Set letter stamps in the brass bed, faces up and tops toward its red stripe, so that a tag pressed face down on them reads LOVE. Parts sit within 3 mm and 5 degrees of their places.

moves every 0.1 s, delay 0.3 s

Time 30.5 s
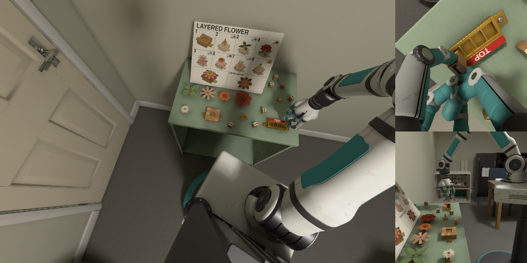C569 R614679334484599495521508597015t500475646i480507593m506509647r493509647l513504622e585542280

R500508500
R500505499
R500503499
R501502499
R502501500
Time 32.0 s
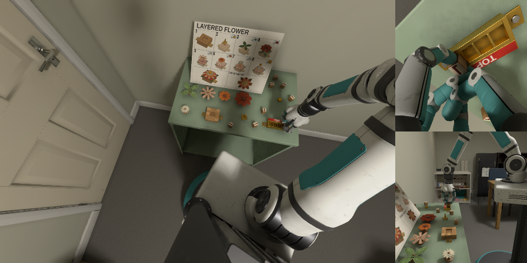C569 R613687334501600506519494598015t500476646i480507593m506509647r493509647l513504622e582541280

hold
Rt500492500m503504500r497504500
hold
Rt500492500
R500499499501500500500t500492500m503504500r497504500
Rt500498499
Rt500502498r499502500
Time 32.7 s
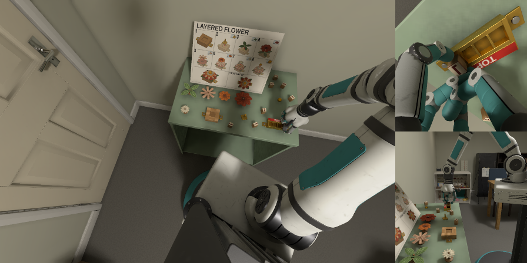C569 R613687334501600506519494598024t500469646i480507593m508512646r491512647l513504622e582541280

Rt500505498
Rt500505497
Rt500505497
Rt500505497
hold
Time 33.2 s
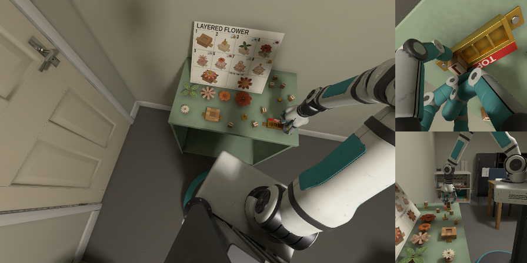C569 R613687334501600507519493598030t500469644i480507593m511515646r489515647l513504622e582541280

hold
R501498499t500500501
R501489499
R500479500t500498502
R499476504500499500500t500498502
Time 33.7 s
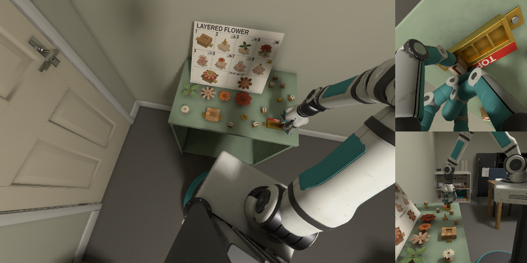C569 R613687334501600507519493598026t500474641i480507593m511515646r489515647l513504622e582541280

R499480511500497500500t500497502
R499489521499494501500t500497502
R498496529499491501500t500496503
R497500535500487501500
R497499538500483501500
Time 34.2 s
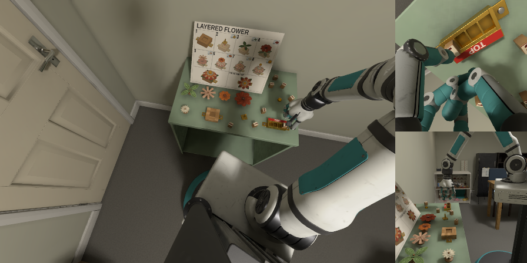C569 R613678338501600507516493598028t500471644i480507593m511515646r489515647l513504622e579538276

R497499538500480502500
R497499538500477502500
R497499538501472502500
R497499539502469502500
R497499539502466503500
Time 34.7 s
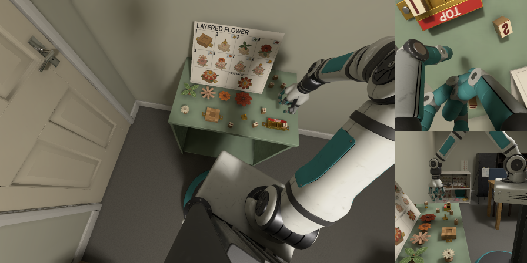C569 R611678357497600505486495599030t500468647i480507593m511515646r489515647l513504622e580544286

R497499539502462504500
R498499538504459504500
R498500538505457504500
R497502535506456505500
R497505531506459505500
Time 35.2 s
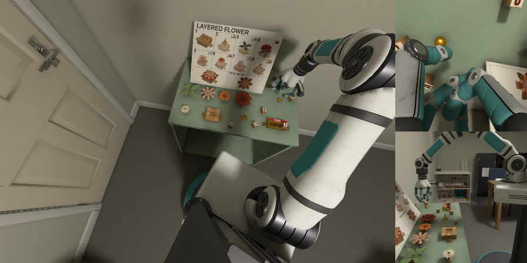C569 R608678379489599502430491571030t500468647i480507593m511515646r489515647l513504622e583556299

R499510522505468504500
R499513514504479502500
R500509506503490501500
hold
R501498499501500500500
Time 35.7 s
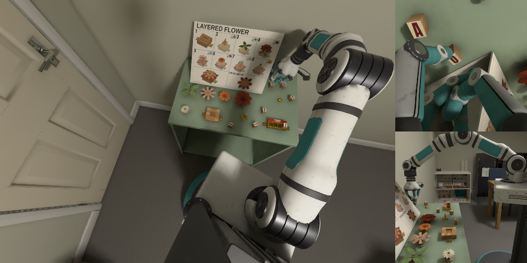C569 R607682395480598499402480508030t500468647i480507593m511515646r489515647l513504622e586573310

hold
R500499499
R498503499
R496506499
R497510499
R499512499
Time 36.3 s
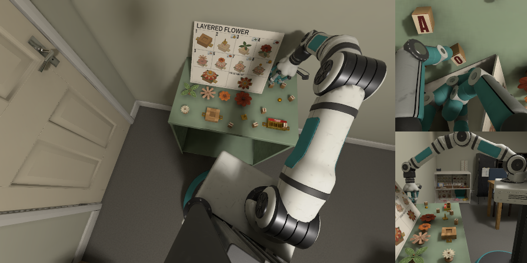C569 R607683397479598500402479502030t500468647i480507593m511515646r489515647l513504622e586576311

R500510499
R500505499
R500501498
hold
hold
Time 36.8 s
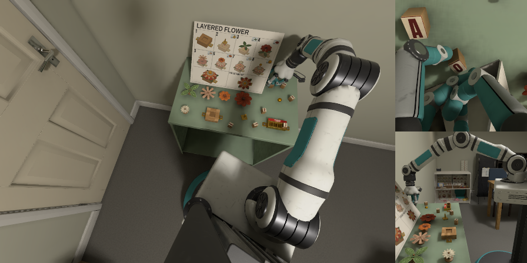C569 R606689397479598500402479502030t500468647i480507593m511515646r489515647l513504622e586578313

hold
Rt500508500m497496500r503496500
hold
hold
Rm497496499r503495499
Rt500502499m498496499r504495498
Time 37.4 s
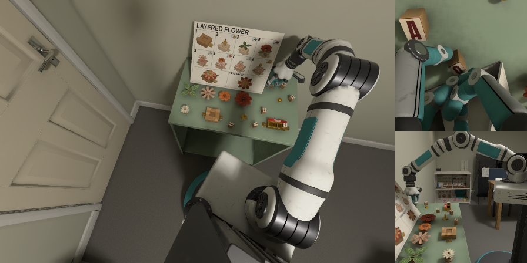C569 R605689397479598500402479502028t500470647i480507593m510515647r490514647l513504622e586579313

Rt500504498m498496499r504495498
Rt500508496m498496499r504494497
Rt500510495m497496499
Rt500511495m497495498
Rt500510496
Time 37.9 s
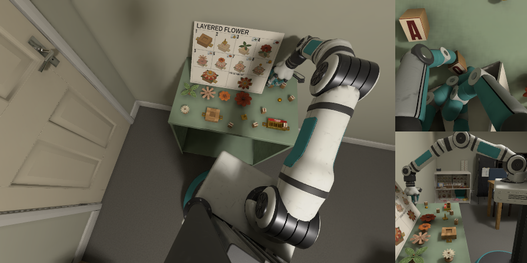C569 R605689397479598500402479502017t500474647i480507593m508510647r494509646l513504622e586579313

Rt500505498
hold
R501498499
R501491499
R500483497500501500500
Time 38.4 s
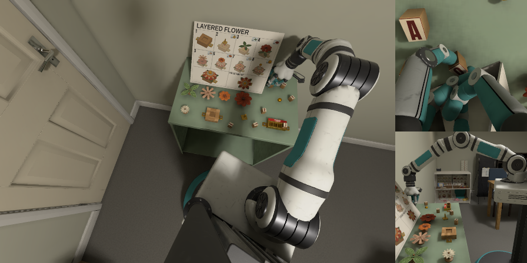C569 R605689397479598500402479502017t500476647i480507593m508510648r494510647l513504622e586579313

R500474491500506500500
R501469482498513500500
R502473469497523500500
R501482458496532500500
R501490450495538500500
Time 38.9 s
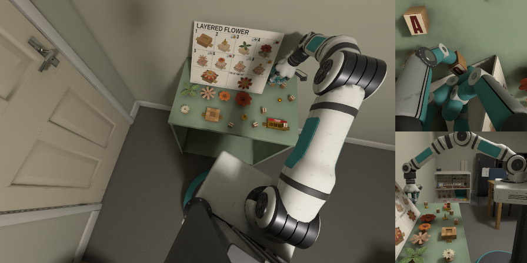C569 R605683395480598501402480506016t500475647i480507593m507510648r494509647l513504622e585574310

R502496446495542500500
R502499444495543501500
R502499444495543501500
R502499445495543502500
R502499445495542502500
